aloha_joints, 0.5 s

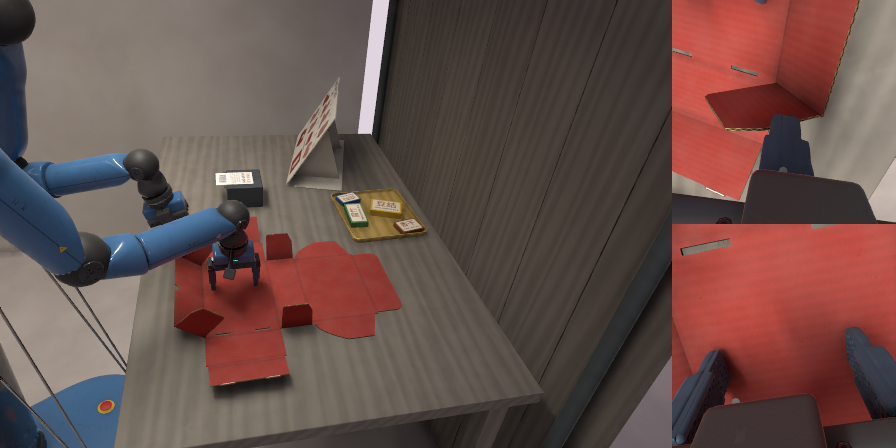R joints -30 18 71 9 -85 -61, 481 57 17, 0 17 -98, 100 1 0, 93. L joints -16 -20 126 -5 -88 -75, 362 154 92, 31 0 -95, -95 0 -31, 0. Torso joints 722. Base. Camera 431 -904 843, 25 79 -56, 97 -25 8
[-0.279, -0.354, 2.198, -0.085, -1.544, -1.301, 0.00, -0.526, 0.321, 1.246, 0.153, -1.482, -1.059, 0.99, 0.722, 0.000, 0.000, 0.000]

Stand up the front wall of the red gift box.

[-0.192, -0.076, 1.972, -0.043, -1.697, -1.381, 0.00, -0.523, 0.319, 1.215, 0.156, -1.449, -1.064, 1.00, 0.721, 0.000, 0.000, 0.000]
